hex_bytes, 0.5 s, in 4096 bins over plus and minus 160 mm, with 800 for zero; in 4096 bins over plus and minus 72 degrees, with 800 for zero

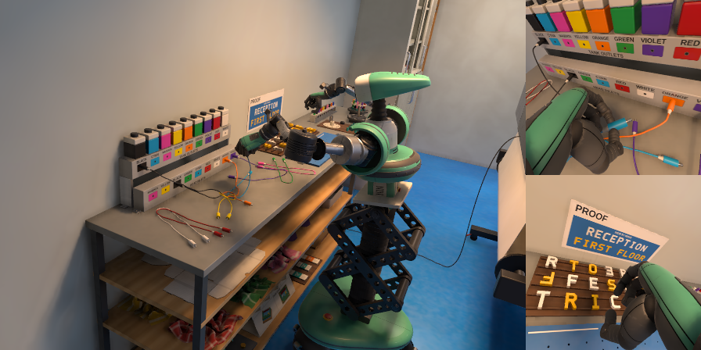R 297 529 2162, -26 96 2, -58 -17 79, 12, tips 17 28 107, 17 66 108, 6 43 75, -10 41 66, -22 39 60. L -19 626 1691, -12 91 39, 96 0 29, 0, tips 18 -36 106, 18 -58 108, 7 -45 63, -10 -42 56, -22 -42 51. Base. Camera 756, 4 39 92, 100 -9 0

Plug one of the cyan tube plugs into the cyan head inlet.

800800800800800800DFC8008008008008008008008008008008008008008008005C12C289398080D4B7FFF800800800800800800800800800800800800800800800800800800
